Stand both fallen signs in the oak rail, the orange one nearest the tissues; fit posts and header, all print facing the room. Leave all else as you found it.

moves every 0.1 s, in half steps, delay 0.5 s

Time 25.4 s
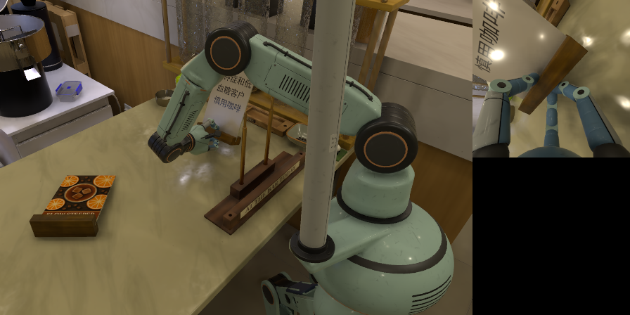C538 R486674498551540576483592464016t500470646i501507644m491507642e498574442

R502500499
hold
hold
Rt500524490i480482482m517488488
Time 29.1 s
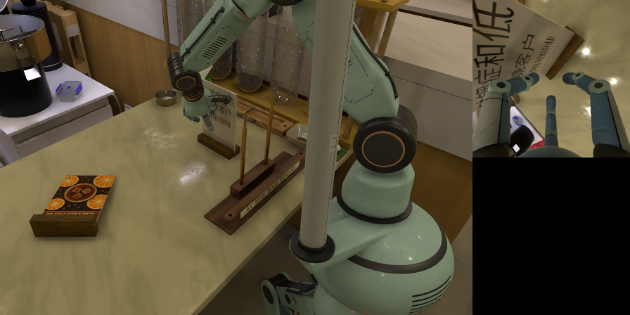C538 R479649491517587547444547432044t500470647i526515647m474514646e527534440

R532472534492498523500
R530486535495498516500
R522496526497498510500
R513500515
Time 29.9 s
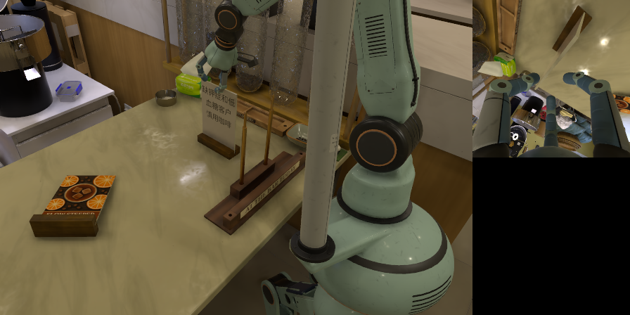C538 R486622500480591535435514425044t500470647i526515647m474514646e557517434

R500504500
R499508498t500505500i495497500m504499501
R499518498500502500500
R499528498t500505500i495497500m504498500
R499534498t500505500i495497500m505497500
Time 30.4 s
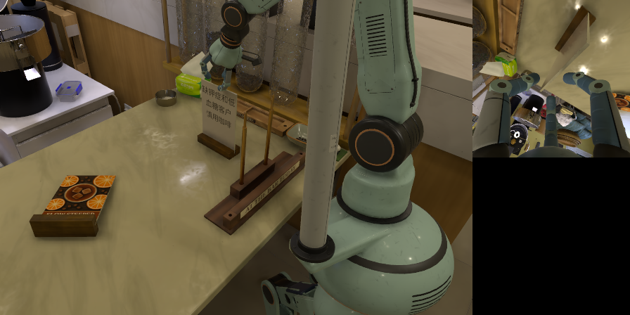C538 R488622502478591534435513425044t500470647i526515647m474514646e558517434

R499536498498500501500t500505500i495497500m505497500
R499532498t500505500i495497500m505497500
R500526500t500505500i495497500m505497500
R500516500t500505500i495497500m505497500
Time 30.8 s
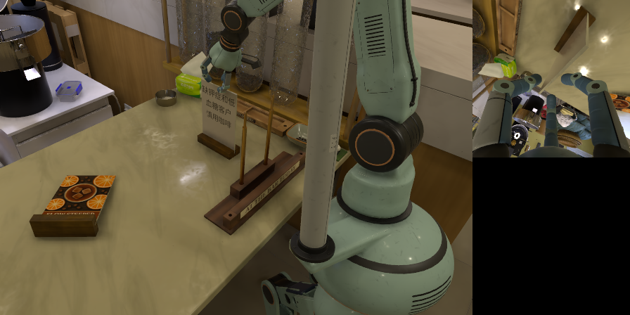C538 R488625502478591534435513425036t500474647i522513647m477514647e557517434

Rt500505500i495497500m505497500
R500502500t500505500i495497500m505497500
Rt500505500i495497500m505497500
Rt500505500i494496500m505497500
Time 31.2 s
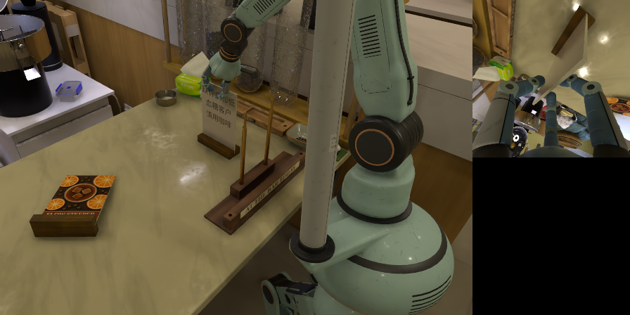C538 R487632501478591534435512425024t500480647i517510647m482511647e554519437

Rt500501500i494496499m505497500
Rt500500499i493495498
Rt500511494i487492491m512493492
Rt500521488i479486483m521487483
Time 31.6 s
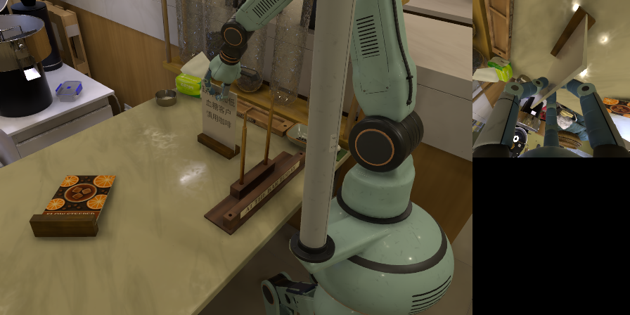C538 R487634501478591534435512425012t500487647i511507647m488507647e553520438

Rt500527483i473483475m527484476
Ri474483477
Rt500524485i473483476m526484477
hold
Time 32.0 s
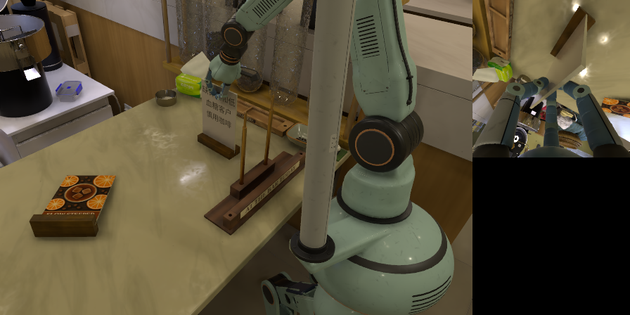C538 R488634501478591534435512425005t500487647i507505648m492505648e553520438

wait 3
R500496500
hold
Ri474482476
hold
hold
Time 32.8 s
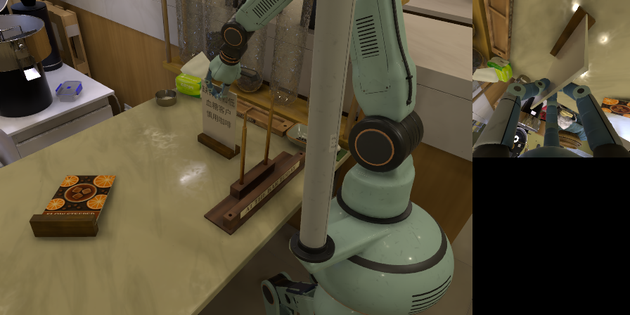C538 R487634501478591534435511425001t500490646i505505646m494505646e553520438

R502496499
R503490500
R509478506
R518468514
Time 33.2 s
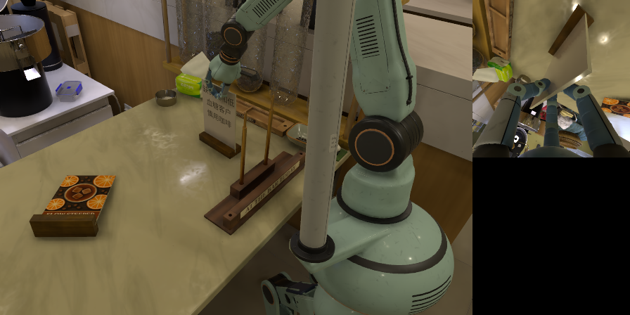C538 R487634502478591534435512425000t500490646i505505646m494505646e553520438

R534464527500498503500
R554468540501496504500
R572474551499496506500
R582480559499496506500
R586482564500496507500
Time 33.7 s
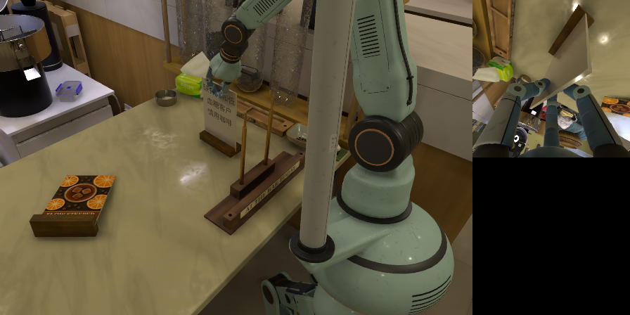C538 R488632502478591534435512425000t500490646i505505646m494505646e554519437

R587484565500496507500
R577488565501496504500
R564496560
R550502552
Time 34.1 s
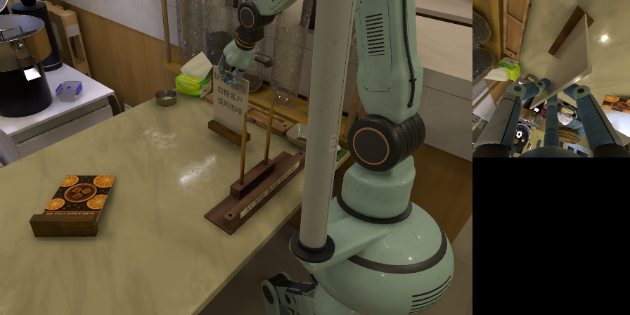C538 R499625510474591533436509424000t500490646i505505646m494505646e561517436

R539502543
R524502527
R511500512
hold
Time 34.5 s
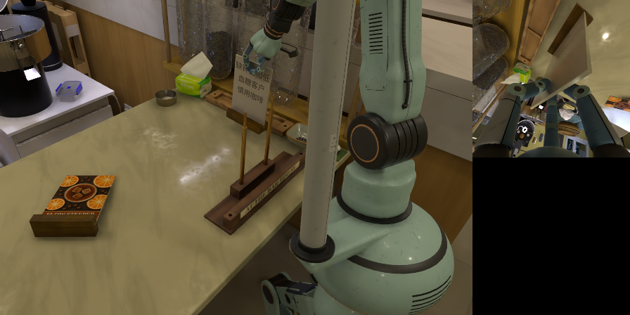C538 R516622525468589531438505422000t500490646i505505646m494505646e565517438

hold
hold
hold
hold
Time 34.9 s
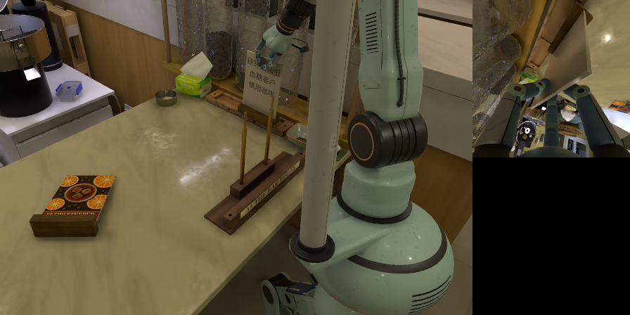C538 R525623534468590531438505422000t500490646i505505646m494505646e566519444

hold
hold
hold
hold
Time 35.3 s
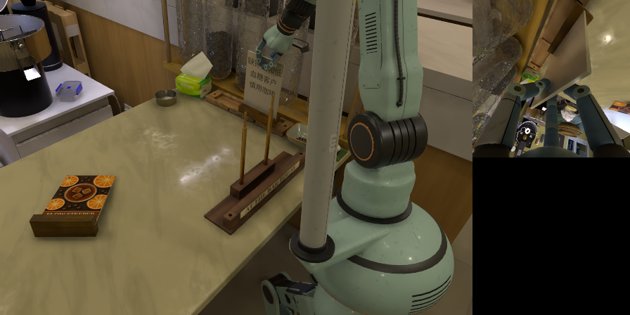C538 R525623534468590531438506422000t500490646i505505646m494505646e566519444

hold
hold
hold
hold
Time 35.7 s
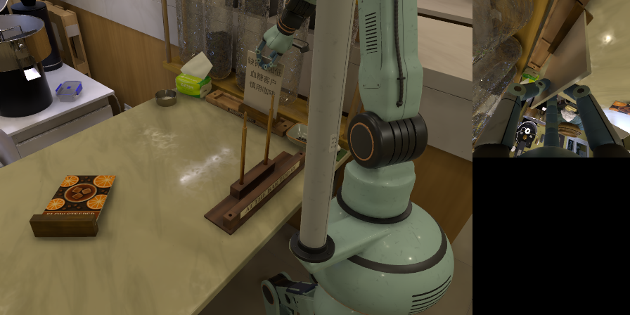C538 R525623534468590531438506422000t500490646i505505646m494505646e566519444

hold
hold
hold
R501498502
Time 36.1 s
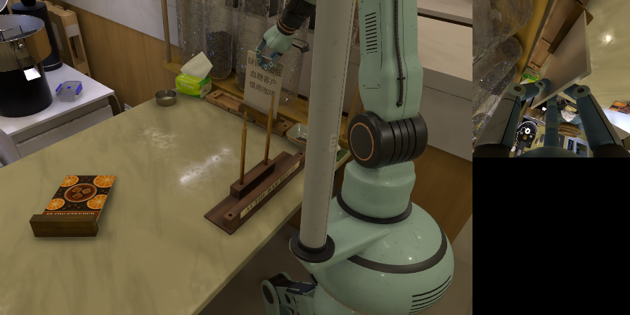C538 R525623534468590531438506422000t500490646i505505646m494505646e566519444

R506498505
R510500510501500502500
R515502517
R519504523
R523504525
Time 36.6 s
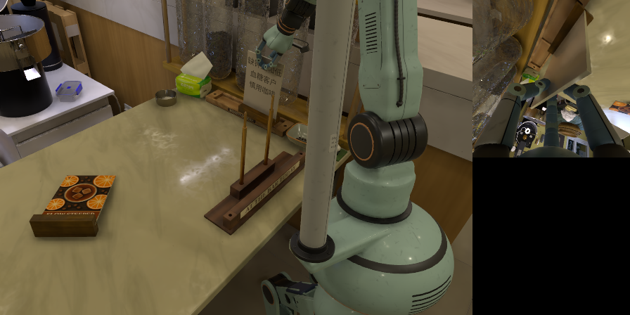C538 R525623534468590531438506422000t500490646i505505646m494505646e566519444

R521504522
R516502518503502500500
R511502512
R506504505
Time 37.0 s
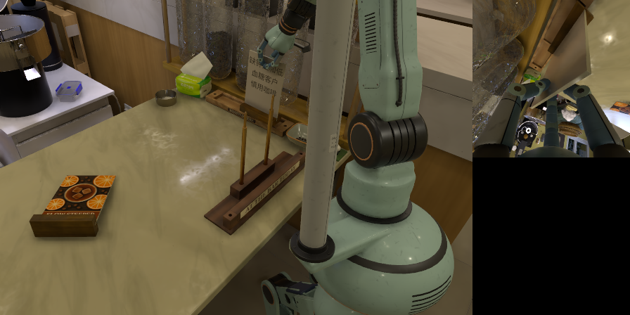C538 R527623537468589532438505422000t500490646i505505646m494505646e566520446

R501506502
R500512500
R502514499
R505512496
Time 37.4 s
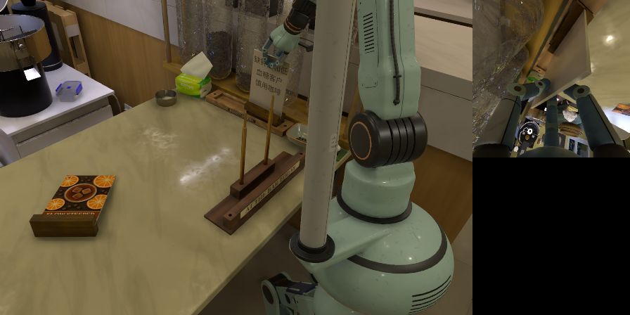C538 R531624542468589532438506422000t500490646i505505646m494505646e566522449

R506506495
R505502496
R503502498499500498500
R497506502498500497500
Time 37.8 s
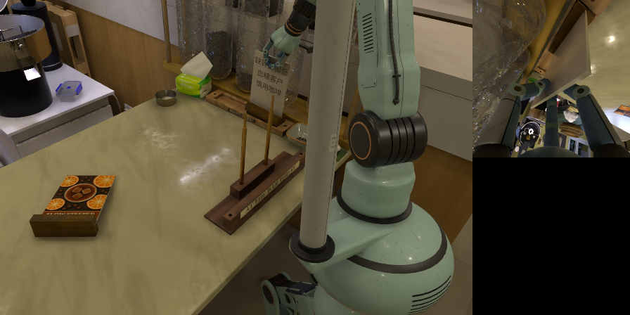C538 R532626543468589533437506422000t500490646i505505646m494505646e566522451

R492508506496500495500
R490508507495500496500
R490506507495500496500
R492504506
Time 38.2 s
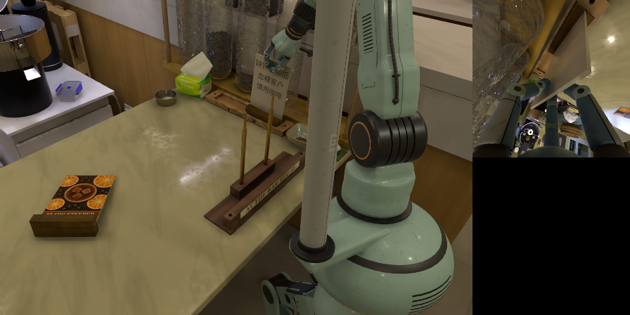C538 R533628542468589533437506422000t500490646i505505646m494505646e566523451

R494504505
hold
R500502500
hold
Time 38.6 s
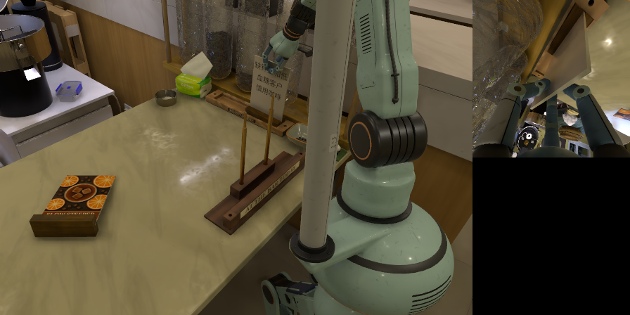C538 R532630543470590530438506422000t500490646i505505646m494505646e565524453

hold
R500498500
hold
hold
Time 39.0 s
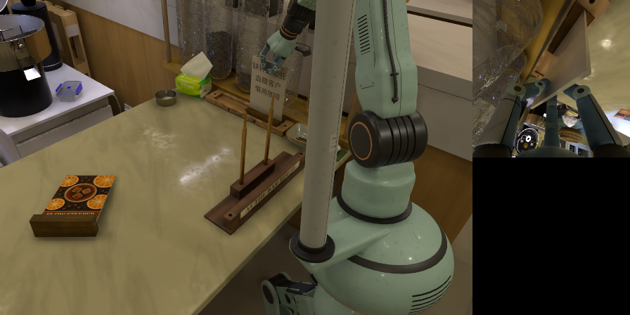C538 R530631544471591529438505422000t500490646i505505646m494505646e565525455

hold
R500500500t500515492i483489487m517489488
Rt500503499i497498498m503498498
Rt500498500i502501500m498501500
Rt500496500i504502500m496502500
Rt500493500i509504500m492503500
Rt500479499i519509500m482509500
Rt500482499
Rt500490500
Rt500499500i505502500
Rm498501501
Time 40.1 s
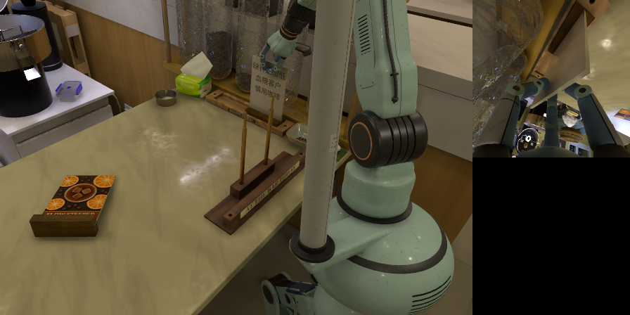C538 R530631544471591529438505422006t500487647i507507646m492506646e565525455

Rt500501500
hold
hold
hold
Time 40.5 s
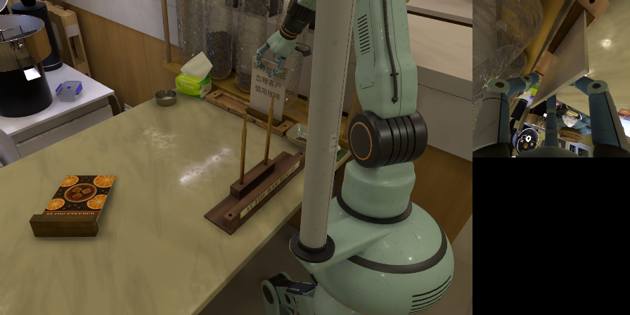C538 R530631544471591529438505422043t500468646i524515646m476514646e565525455

hold
hold
R498502501
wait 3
R502500499
hold
R499498498
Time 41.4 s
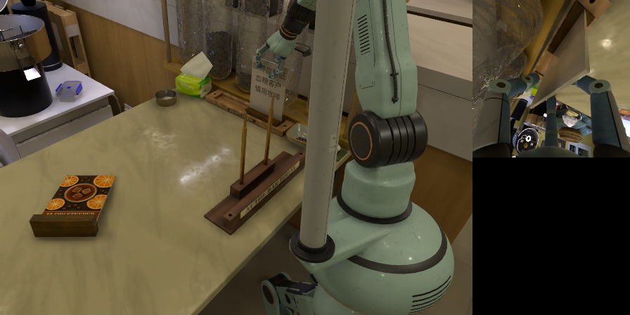C538 R530631544471591529438505422044t500470646i526515646m474515647e565525455

R498490497
R496476495
R494462492t500494500i506503500m494503499
R488456487499498498500t500486500i512507500m488507499
R478458476499496498500m489506500
R459478458497494500500
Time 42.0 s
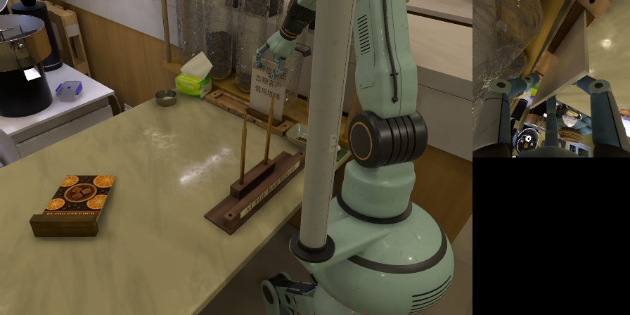C538 R530631544471591529438505422044t500470646i526515646m474515647e565525455

R442498441497492500500
R428512429497488500500
R424518422496488498500i501500500
R421518419494488499500
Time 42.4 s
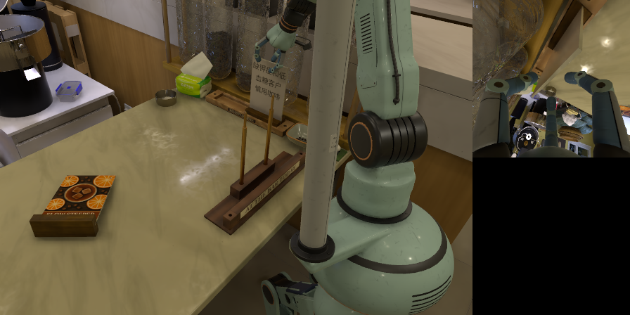C538 R529624542471591529438505422056t500464646i530518646m469518646e565523451

R422518420496488501500
R422520420496488501500
R422520420494486499500
R421520419494486499500
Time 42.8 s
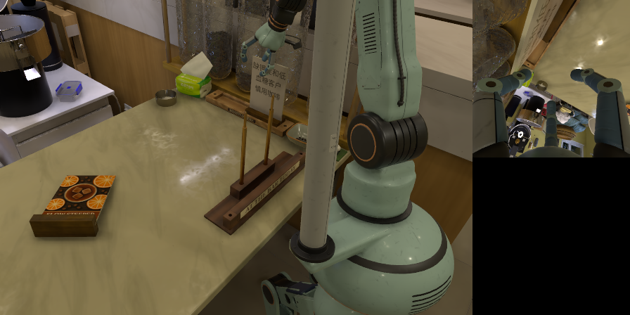C538 R517622530470592526443505418071t500456646i537522646m463522647e563520444

R422518420496488501500
R421518419496488501500
R421518419494488499500
R422520420494488499500
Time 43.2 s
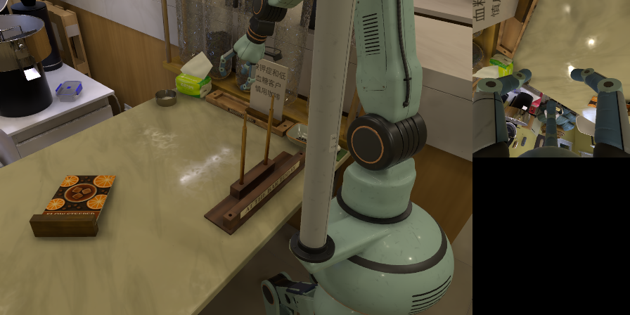C538 R501626512469593521450503413071t500456646i538522646m463522647e560519440

R422520420496488501500
R425518424496488501500
R429516426496488501500
R427518424496488501500
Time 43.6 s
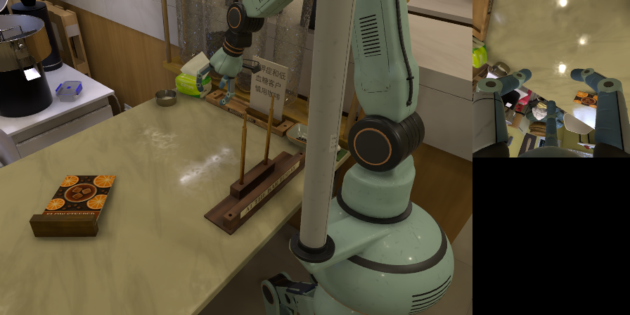C538 R484630494469594515459501409071t500456646i538522646m462522647e555519438

R422518420497488502500
R421520419497486502500
R422520420497486502500
R422520420495488504500
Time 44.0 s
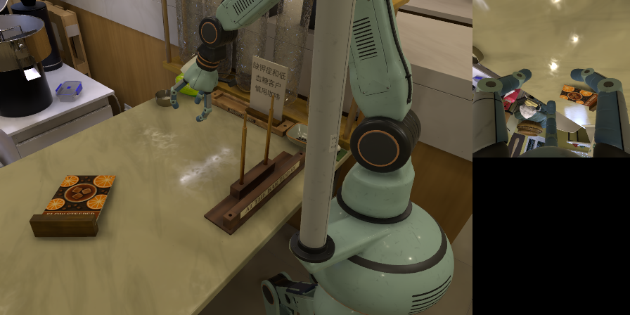C538 R467634477469594510467499406071t500456646i538522646m462522647e547522437

R422518420495488504500
R421518419496488501500
R421520419496488501500
R423520418495488504500
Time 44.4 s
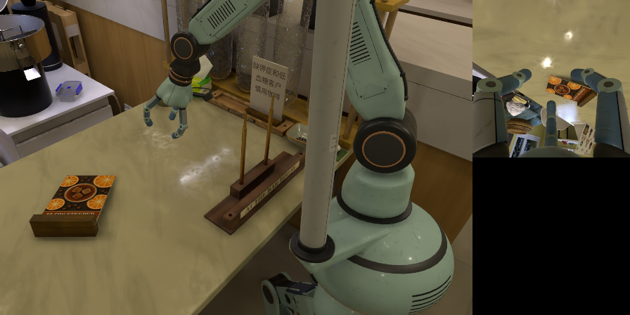C538 R451639460468595505476497403071t500456646i538522646m462522647e536526435

R422518420495488504500
R424518422497488502500
R422520420497488502500
R424520422497488502500
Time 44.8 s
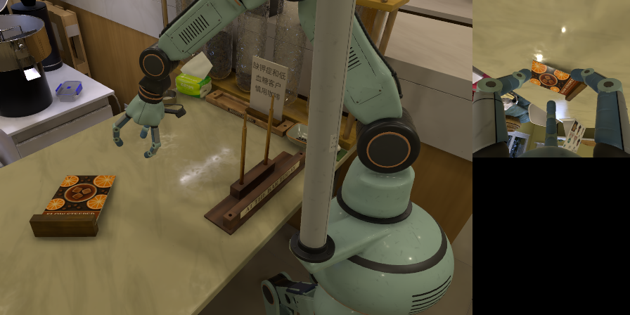C538 R434643442467594500484494401071t500456646i538522646m462522647e524532431

R426522425497488502500
R436532440497490502500
R450542455497494502500
R465548476
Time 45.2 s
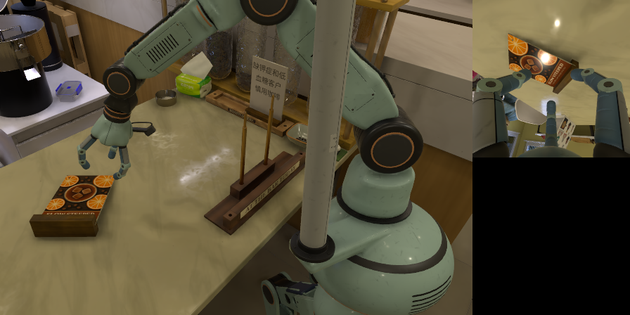C538 R417647424467594494493491401071t500456646i538522646m462522647e512541424

R477544489
R488530497
R494514499
hold
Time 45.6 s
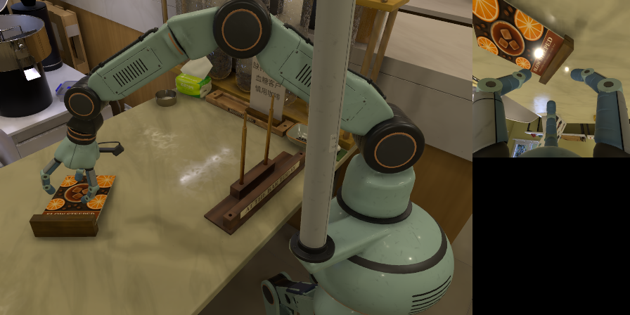C538 R402652408467594489502489401072t500456646i538522646m462522647e501555417

R500500500
hold
hold
R500504500t500505500i496498500m504498500
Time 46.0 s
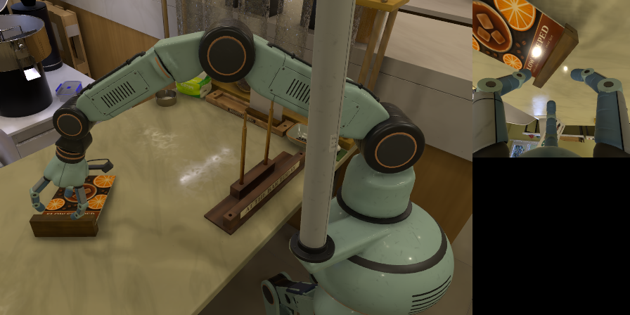C538 R396661404467594488503488401072t500456646i538522646m462522647e495564415

R500508500m504497500
R499520498500498500500i496498500m504497500
R496532495t500505500i496498500m505497500
R494540495i496498500m505498500
R489538495t500504500i496498500m505498500
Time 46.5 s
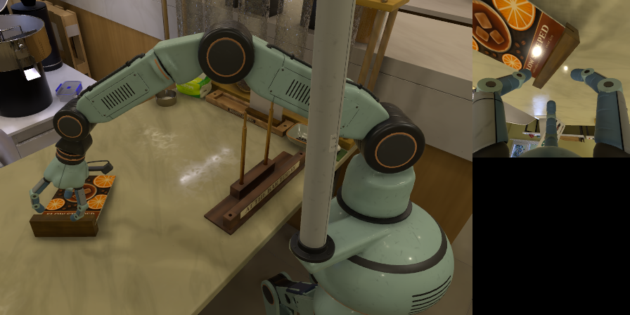C538 R396662404466593488503488401071t500456646i538522646m463522647e495564415

R490536497t500504500i496498500m505497500
R490528497t500504500i496498500m504497500
R493516498t500504500i496498500m505497500
R497506500t500504500i496497500m505497500
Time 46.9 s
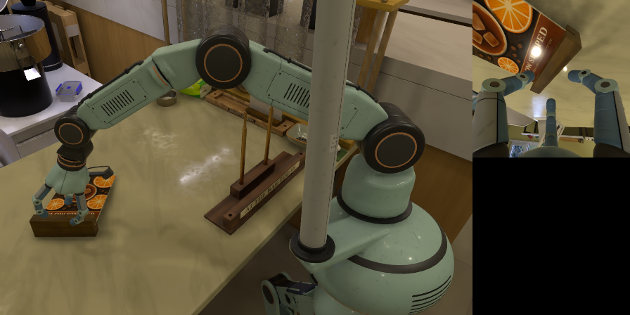C538 R396667404467594488504488401059t500462646i533519646m468518647e494567415

R500502500t500504500i496497500m505497500
Rt500504500i496498500m505497500
Rt500502500i496498500m505497500
Rt500499500i496498500m505497500
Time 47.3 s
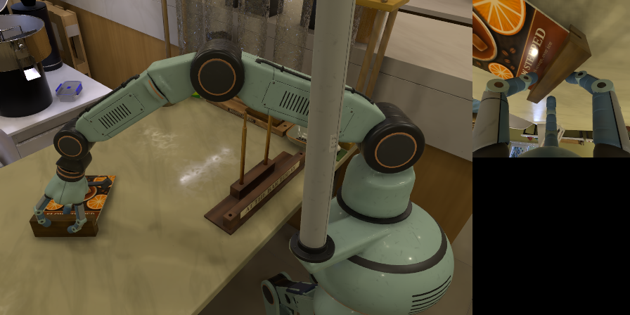C538 R394674403467594488504488401048t500467646i528517646m473515647e491573414

Ri496498500m500500499
Ri496498500m499500499
Ri496498500
Ri496497500
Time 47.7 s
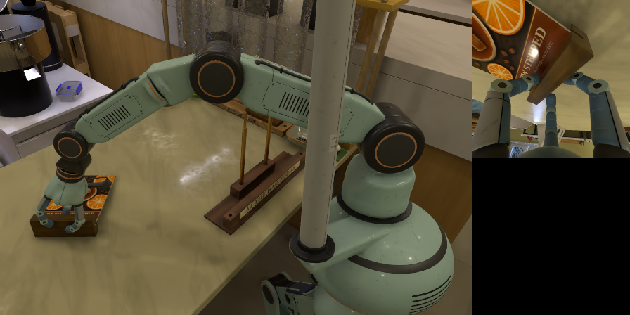C538 R393674403467593488504488401038t500471647i524514646m479512647e491574414

Ri496497500
Ri496497500
Ri495496499
Ri495496499
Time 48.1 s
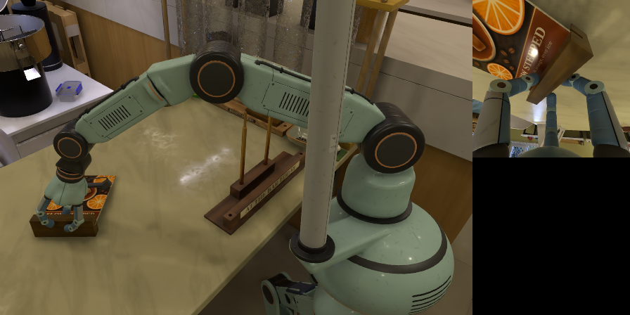C538 R393674403467593488504488401035t500470647i520512647m480512646e491574414

Ri495496499
Ri495495499
Ri495495499
Ri494495499
Ri494495499
Ri494494499
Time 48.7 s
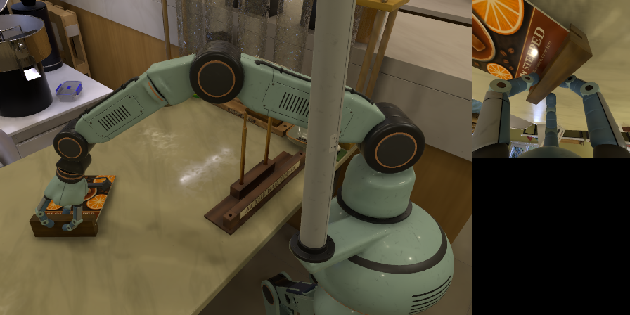C538 R393674403467593488504488401032t500469647i515510647m480512646e491574414

Ri493494498
Ri495494498
Rt500511497i486489491m511494496
Rt500520492i477484481m522487488
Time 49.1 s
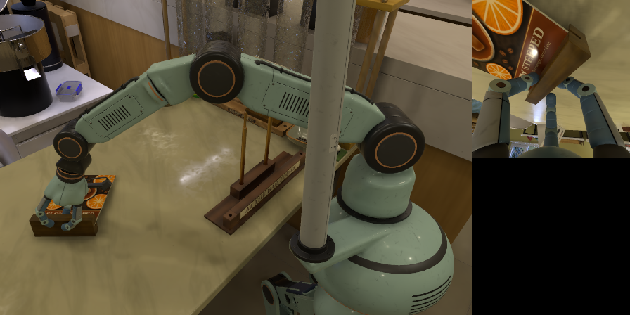C538 R393674403467593488504488401030t500469647i512509648m480512646e491574414

Rt500527488i471480473m528484481
R500500500i478480477m519487486
Rt500527488i478480479m517488488
R502498499498500501500i479480479m518487486
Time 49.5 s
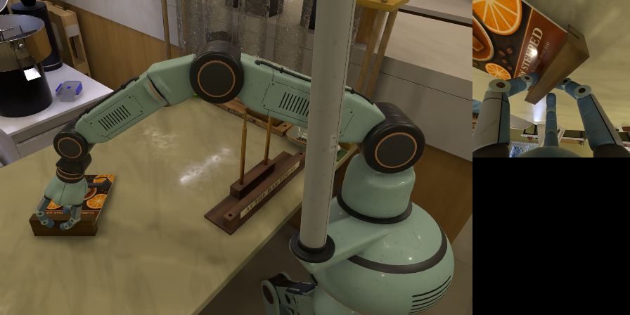C538 R393674403467593488504488401028t500468647i508508649m480512646e491574414

hold
hold
hold
Ri480479480
R500498500
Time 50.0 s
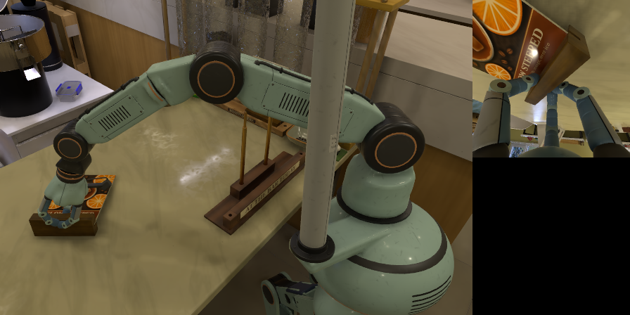C538 R393675403467593488504489401017t500470646i501507644m490508642e491574414

R501496502502502499500
R505486506503502498500
R512474513508504497500
R521464522514508495500
R527458530520508493500i481478481m518488487
R536464543524510492500i479481479
R548478556527512490500
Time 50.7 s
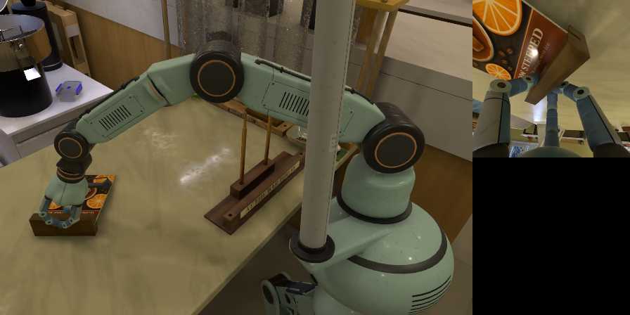C538 R394674403467594488504489401017t500471646i501507645m491508642e491574414

R558492566529514489500
R563502573532514489500
R566506578533514488500
R568506579533514488500
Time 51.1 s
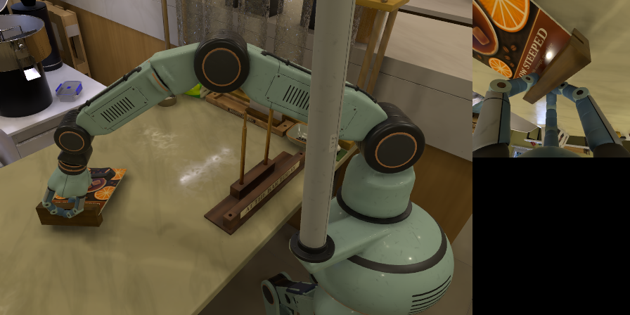C538 R398668408469595498499498400017t500470647i500507644m490506642e494567414

R566506581533514488500
R568506579535514487500
R566506578535514487500
R566508578533516488500
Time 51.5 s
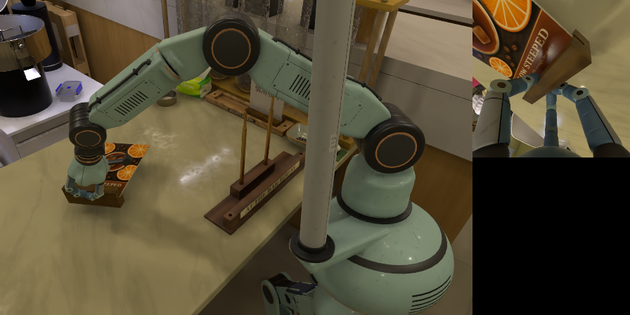C538 R409666422477595520490518402017t500470647i499507644m489506642e498559415

R568508579533516488500
R568508579535514487500
R568508579535514487500
R568510579533514488500
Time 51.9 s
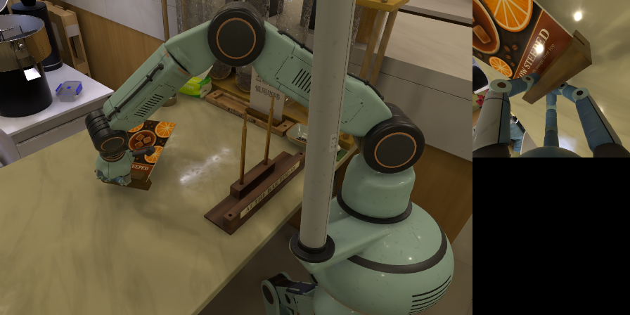C538 R424667440487589543483541410017t500470647i499507644m489507642e500556418

R566510578532514486500
R566510578534516485500
R568510579535516487500
R568510579533514488500
